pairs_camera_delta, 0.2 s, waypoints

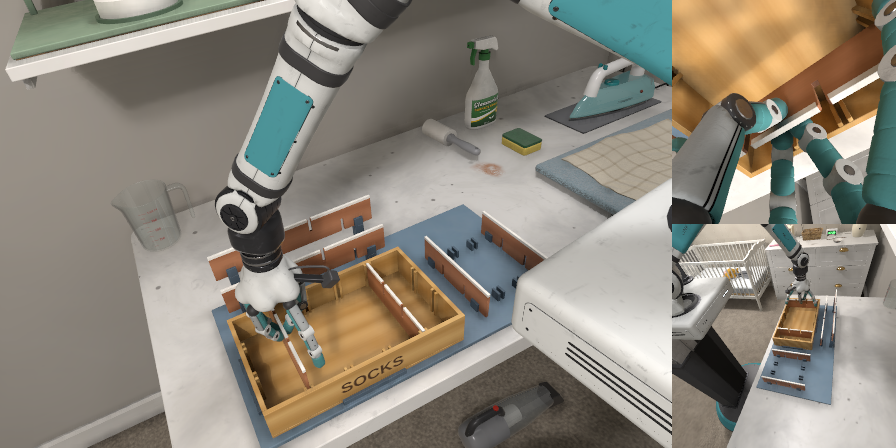R -92 174 777, 10 81 57, -90 32 -30, 0, tips 0 -9 146, 89 -30 145, 5 5 148, -6 6 146, -89 -29 145. Camera 712, -13 -78 -61

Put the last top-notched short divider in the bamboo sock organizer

position x=+0 y=+1 z=+2 grip=+11 thumb thumb_x=-1 thumb_y=+18 thumb_z=-11 index index_x=-1 index_y=+1 index_z=+1 middle middle_x=-13 middle_y=-20 middle_z=-17 ring ring_x=+11 ring_y=-13 ring_z=-11 little little_x=-1 little_y=+0 little_z=+0
